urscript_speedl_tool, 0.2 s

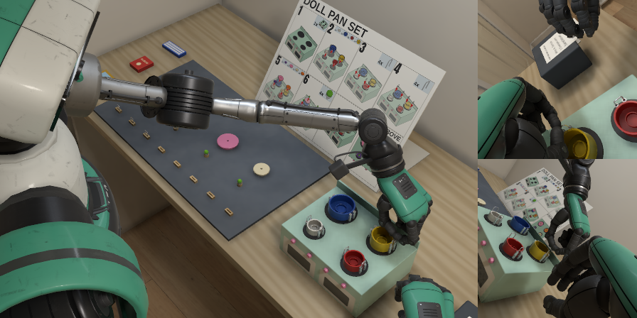R 273 892 536, 4 86 50, 7 -50 86, 12, tips 15 33 124, 21 60 125, 4 61 125, -12 61 122, -28 63 109. L 290 911 693, 1 100 -1, -64 1 77, 0, tips 18 -41 106, 19 -52 108, 7 -44 69, -10 -41 60, -21 -40 55. Base. Camera 1029, 0 71 70, 100 0 0

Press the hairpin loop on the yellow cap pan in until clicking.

speedl(in_tool([0.000, 0.000, 0.000, 0.00, 0.00, 0.00]), a=5) # right
rq_move(223) # right
set_thumb([0.000, 0.000, 0.000]) # right
set_index([0.000, 0.000, 0.000]) # right
set_middle([0.000, 0.000, 0.000]) # right
set_ring([0.000, 0.000, 0.000]) # right
set_little([0.000, 0.000, 0.000]) # right
speedl(in_tool([-0.007, -0.001, 0.026, 0.00, 0.00, 0.00]), a=5) # left
rq_move(255) # left
set_thumb([0.000, 0.000, 0.000]) # left
set_index([0.000, 0.000, 0.000]) # left
set_middle([0.000, 0.000, 0.000]) # left
set_ring([0.000, 0.000, 0.000]) # left
set_little([0.000, 0.000, 0.000]) # left
set_base([0.000, 0.000, 0.00])
